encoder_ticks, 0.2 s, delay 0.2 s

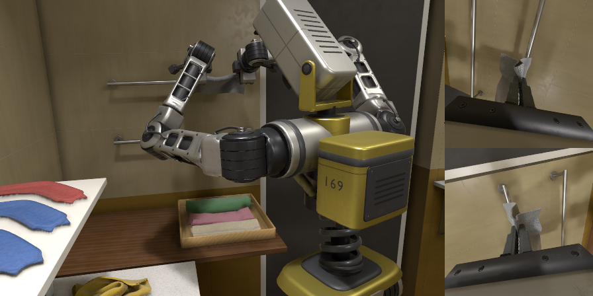R joints 139 17 -104 97 64 -90 3, 529 -80 567, 91 -29 -30, -29 10 -95, 4. L joints 85 17 -36 97 34 -88 -59, 584 77 569, 92 -26 -30, 29 -10 95, 4. Torso joints 486. Base. Camera -470 558 571, 85 -47 -23, -49 -87 -3
3632,2246,863,3157,2778,1024,2079,4,3020,2241,1639,3148,2437,1042,1381,4,486,0,0,2048

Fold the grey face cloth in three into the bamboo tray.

3637,2241,900,3213,2835,971,2124,4,3000,2274,1653,3241,2475,957,1407,4,486,0,0,2048
